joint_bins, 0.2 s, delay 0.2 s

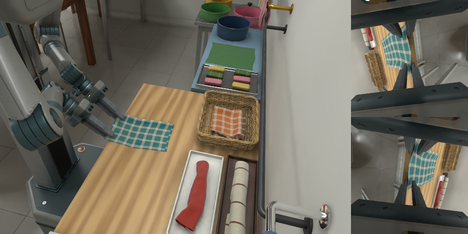R joints 42 25 -132 118 -24 -100 35, 342 -123 834, 74 5 -67, 67 -1 74, 15. L joints -26 1 -43 109 -51 -52 -38, 342 -16 835, 74 -5 -67, -67 0 -74, 15. Torso joints 928. Base. Camera 766 -798 1616, -17 73 -67, 97 25 3

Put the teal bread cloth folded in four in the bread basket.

124 130 133 127 125 130 124 1 128 128 128 127 127 129 129 0 128 128 128 128
